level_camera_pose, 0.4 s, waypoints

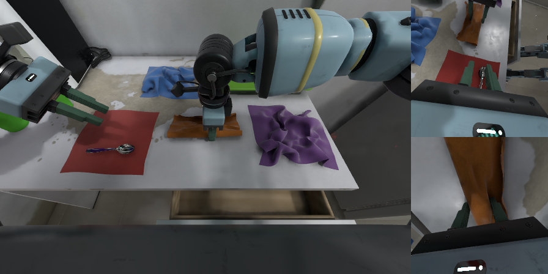R 18 359 256, 1 100 0, 0 0 100, 46. L -239 248 219, 70 71 0, 1 0 -100, 26. Base. Head 0 57. Camera 495, 0 84 54, 100 0 0
R505590314501600500500500600046 L440562305570571500501500400026 B500500500 E500500

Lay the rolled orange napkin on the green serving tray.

R505590314501600500500500600040 E499499
